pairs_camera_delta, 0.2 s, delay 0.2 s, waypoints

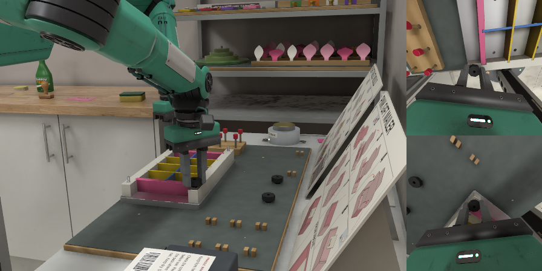R -19 93 968, 4 97 25, -86 16 -49, 26. L -83 17 1274, 4 97 25, -57 23 -79, 26. Base. Camera 1231, -4 -97 -25

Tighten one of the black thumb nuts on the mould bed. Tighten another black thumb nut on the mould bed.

R: position x=+0 y=+0 z=+0 rotation rx=+1.7 ry=+46.5 rz=+12.2 grip=-26 | L: position x=+1 y=+0 z=+0 rotation rx=+2.5 ry=+46.1 rz=+12.1 grip=-26 | base forward=+0 left=-1 turn_left=+0.0
